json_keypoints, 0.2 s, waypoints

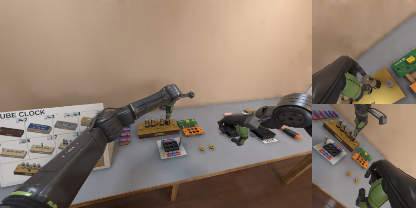R 480 -197 977, -1 -1 -100, 86 51 -1, 17, tips 17 24 106, 17 70 108, 6 44 74, -10 41 66, -22 39 60. L 671 65 915, 1 0 -100, -93 -37 -1, 12, tips 15 -29 124, 15 -67 125, 7 -45 63, -10 -43 56, -22 -42 51. Base. Camera 111 17 1327, 84 18 -52, 21 -98 0
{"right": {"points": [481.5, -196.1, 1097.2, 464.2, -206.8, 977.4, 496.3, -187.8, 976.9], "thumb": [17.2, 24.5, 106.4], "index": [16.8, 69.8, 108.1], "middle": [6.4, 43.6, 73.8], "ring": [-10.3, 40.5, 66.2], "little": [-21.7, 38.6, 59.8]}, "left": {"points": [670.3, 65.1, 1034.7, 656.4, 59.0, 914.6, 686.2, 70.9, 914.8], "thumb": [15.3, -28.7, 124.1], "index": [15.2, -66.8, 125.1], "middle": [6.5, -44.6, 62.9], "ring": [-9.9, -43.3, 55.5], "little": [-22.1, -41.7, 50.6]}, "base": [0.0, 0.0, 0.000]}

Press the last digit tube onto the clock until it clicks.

{"right": {"points": [481.6, -195.9, 1097.1, 464.2, -206.8, 977.4, 496.6, -187.7, 976.8], "thumb": [17.1, 23.9, 106.6], "index": [16.6, 69.6, 108.0], "middle": [6.4, 44.0, 73.1], "ring": [-10.4, 40.6, 66.2], "little": [-21.4, 38.6, 59.9]}, "left": {"points": [669.5, 64.5, 1034.5, 662.1, 61.0, 914.3, 680.7, 68.4, 914.6], "thumb": [15.9, -39.0, 121.3], "index": [16.9, -56.8, 123.1], "middle": [6.5, -44.7, 62.8], "ring": [-10.0, -43.5, 55.5], "little": [-21.5, -41.8, 51.4]}, "base": [-0.1, 0.1, 0.000]}
